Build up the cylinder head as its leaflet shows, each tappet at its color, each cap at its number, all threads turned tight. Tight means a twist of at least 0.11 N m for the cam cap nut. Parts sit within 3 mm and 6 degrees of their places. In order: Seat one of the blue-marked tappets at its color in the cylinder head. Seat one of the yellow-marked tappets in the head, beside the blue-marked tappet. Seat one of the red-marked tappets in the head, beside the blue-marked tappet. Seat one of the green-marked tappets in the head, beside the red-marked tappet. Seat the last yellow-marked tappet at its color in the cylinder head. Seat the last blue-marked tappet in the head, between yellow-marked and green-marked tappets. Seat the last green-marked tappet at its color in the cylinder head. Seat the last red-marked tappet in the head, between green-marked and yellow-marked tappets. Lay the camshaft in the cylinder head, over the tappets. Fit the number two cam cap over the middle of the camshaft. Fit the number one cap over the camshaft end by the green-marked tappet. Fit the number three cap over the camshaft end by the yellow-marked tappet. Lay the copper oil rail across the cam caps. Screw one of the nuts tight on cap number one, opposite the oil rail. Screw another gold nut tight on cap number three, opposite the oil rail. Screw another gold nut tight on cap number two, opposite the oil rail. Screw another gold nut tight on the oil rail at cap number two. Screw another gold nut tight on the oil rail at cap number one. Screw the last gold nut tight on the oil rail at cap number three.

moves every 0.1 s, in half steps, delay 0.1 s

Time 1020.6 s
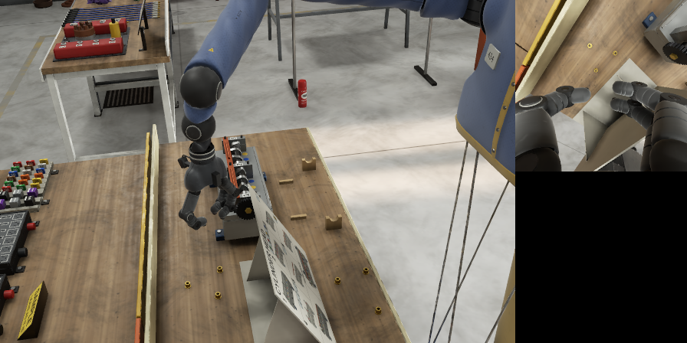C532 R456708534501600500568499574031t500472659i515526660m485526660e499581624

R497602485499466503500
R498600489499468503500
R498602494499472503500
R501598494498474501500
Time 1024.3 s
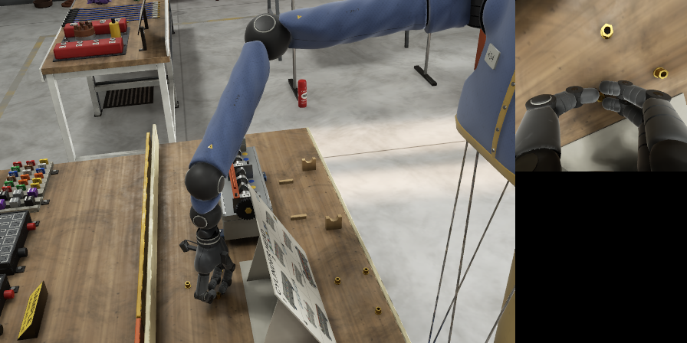C532 R454763530500600500545500589002t500485659i515506658m485513661e498615609

R503420501500490500500
R503400501500482500500
R506390501502476499500
R508390505502472499500
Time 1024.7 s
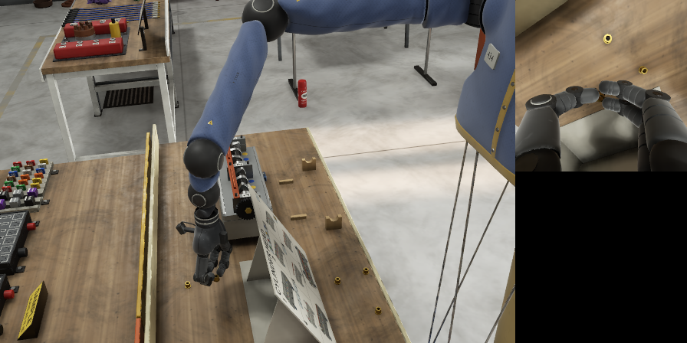C532 R454746530499600500536501593001t500485659i515506658m485513661e497604613

R507390510502470499500e503416519
R507390514502468499500e506418520
R511390517501464497500e509420521
R515392523501464497500e512422526
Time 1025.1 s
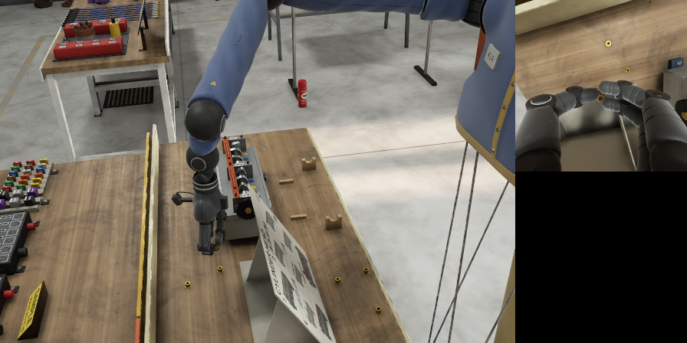C532 R455722533499600500513500599001t500485659i515506658m485513661e498585619

R519398533502462499500e517422537
R523402542502460499500e521426546
R528414558501460497500e524432558
R536428570501460497500
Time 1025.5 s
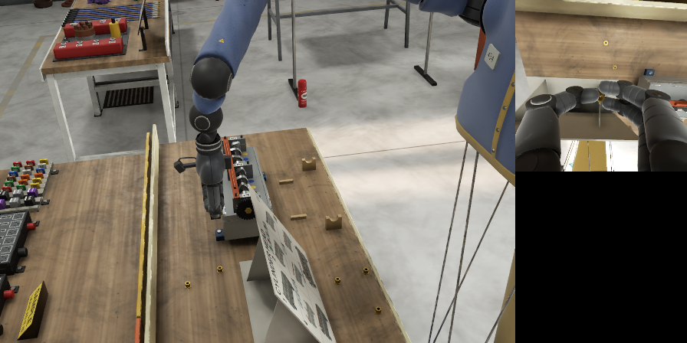C532 R459701541499600500484500599001t500485659i515506658m485513661e502567628

R542452582502460499500
R546474592502462499500
R546494596501462497500
R548504595501462497500e528520598
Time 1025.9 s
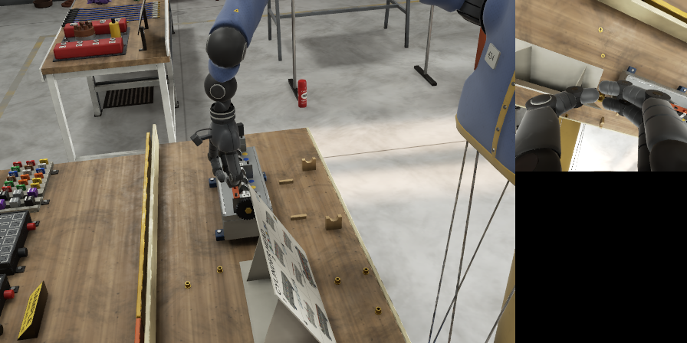C532 R468692560499600500456500590001t500485659i515506658m485513661e509556646

R547518594502466499500e527534597
R544532589502468499500
R538552573502470499500
R532572560502472499500
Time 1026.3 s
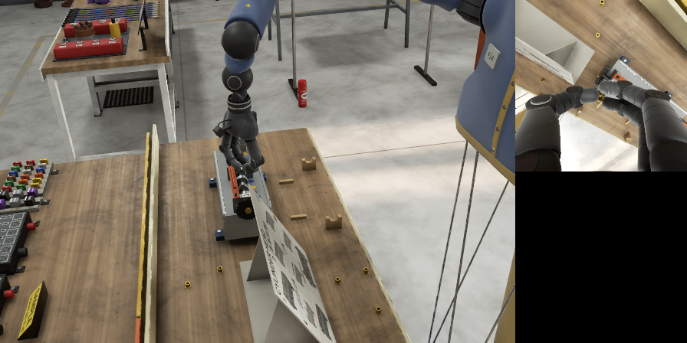C532 R477698580499600499434500575001t500485659i515506658m485513661e516559666

R522580541502478499500
R513576523500484500500
R507562507500490500500e490536499
R506542501500494500500m500491495
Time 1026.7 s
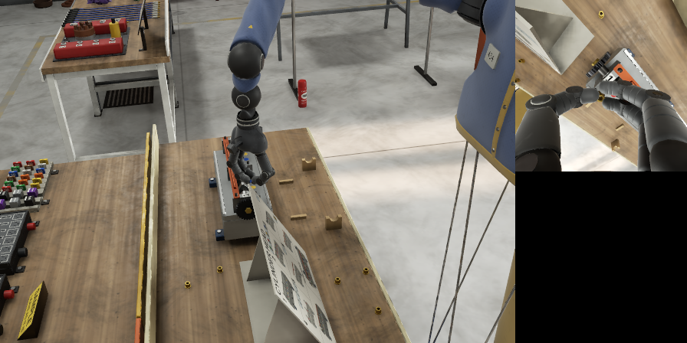C532 R481715588500600500423500564001t500485659i515506658m485513661e516569673

R503520498
hold
hold
hold
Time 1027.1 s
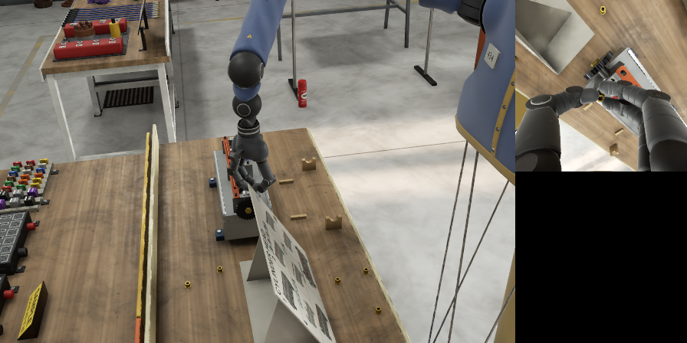C532 R481719588500600500422500563001t500485659i515506658m485513661e515572672

hold
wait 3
R502496496
hold
hold
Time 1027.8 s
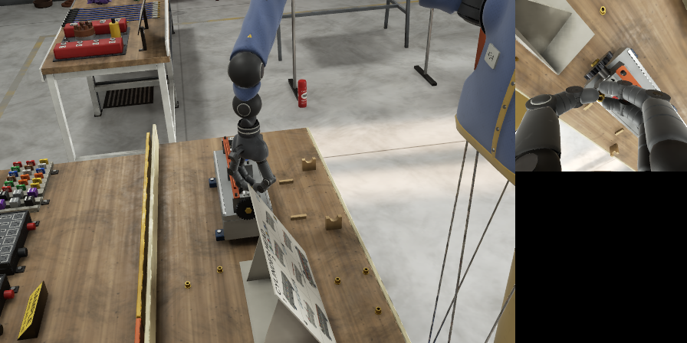C532 R481719588500600500422500563001t500485659i515506658m485513661e515572672

hold
R505502497501472502500
R508506497501450502500
R506506498500464500500
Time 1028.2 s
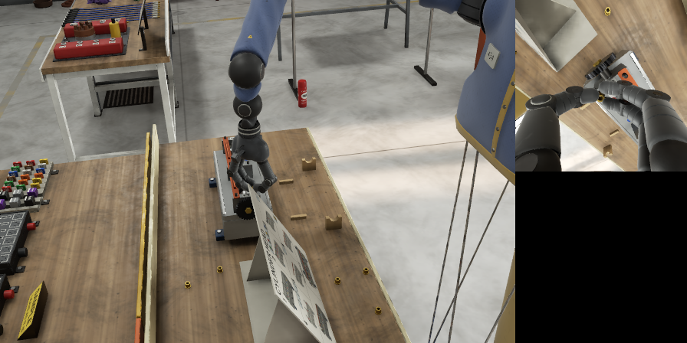C532 R481720588500600500414500551001t500485659i515506658m485513661e515571671

R503506501500492500500
R500506500500522500500
R500506500500546500500
R499502503500572500500e500522507
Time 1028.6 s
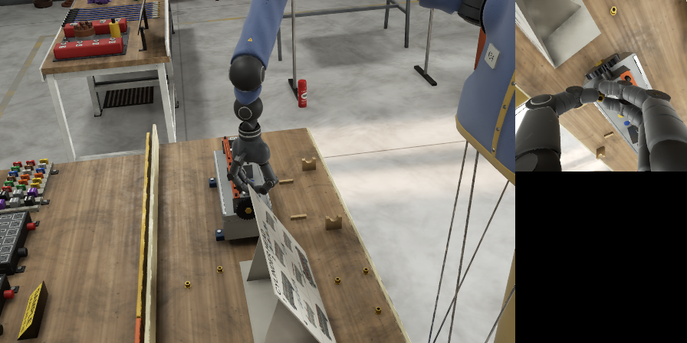C532 R481722588500600500415500553001t500485659i515506658m485513661e514572671

R498498504500590500500
R498498504500598500500
R501498504501598502500t500505498m500490495
R502498506499598503500e505526516
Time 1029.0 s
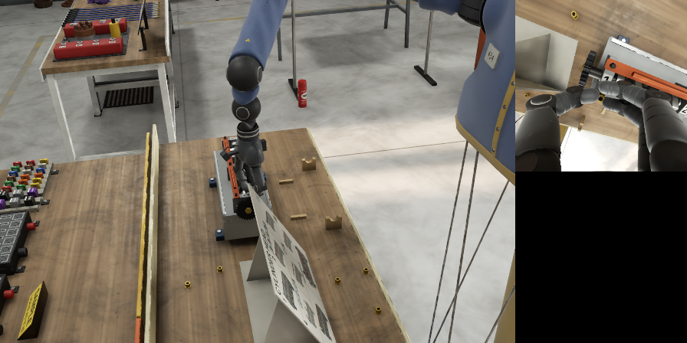C532 R481722589501600500466500594001t500486659i515506658m485513661e515577674

R503498505498596501500
R505500504500598500500
R505500504500598500500e505526516
R507498503501598502500
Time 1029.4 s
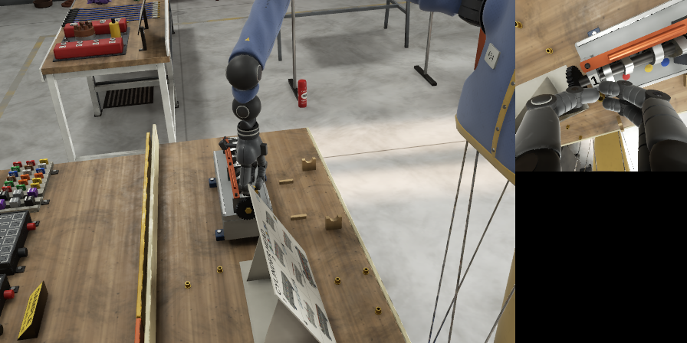C532 R481722591500600500538500593001t500486659i515506658m485513661e517582678

R508498502501598502500
R510500501500598500500e506526513
R510500501500596500500e505522511
R509498499500594500500e505522511
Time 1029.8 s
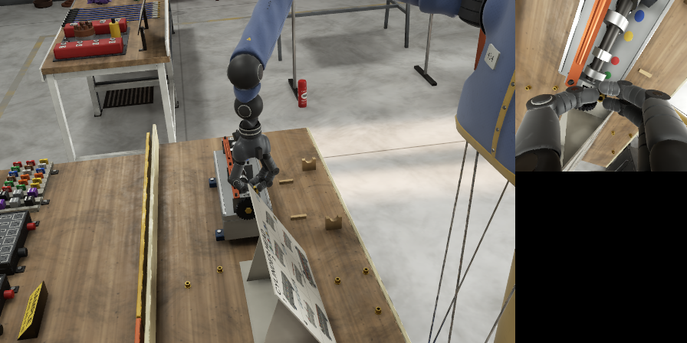C532 R482722592500600500590500543001t500486659i515506658m485513661e518587681

R509498496500594500500e504524509
R509498496500594500500e505522511
R508500495501594502500e503522508
R510498493501594502500e503522508
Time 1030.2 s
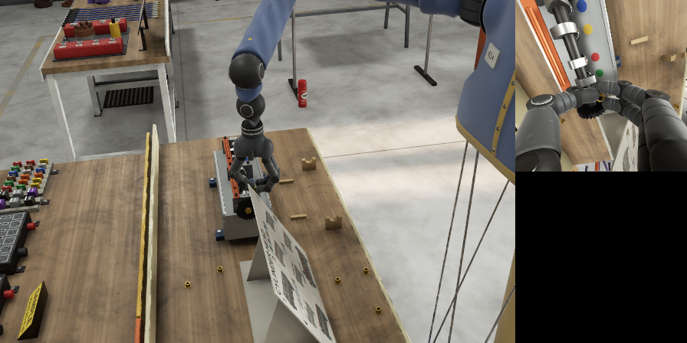C532 R484722592500600500597500474001t500486659i515506658m485513661e519591683

R509498492500594500500e503520508
R506500491500594500500
R506500491500594500500
R505500490498594501500
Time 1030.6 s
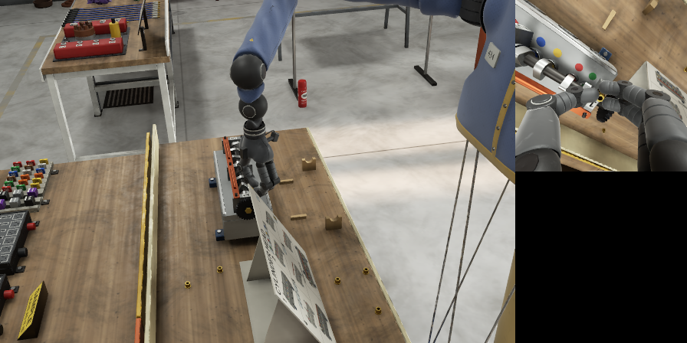C532 R485722591500600500556500417001t500485660i515506658m485513661e519595684

R503500491498594501500e499514503
R503498491500594500500e499510498
R501498490500594500500e499516498
R501498490500594500500e500518500
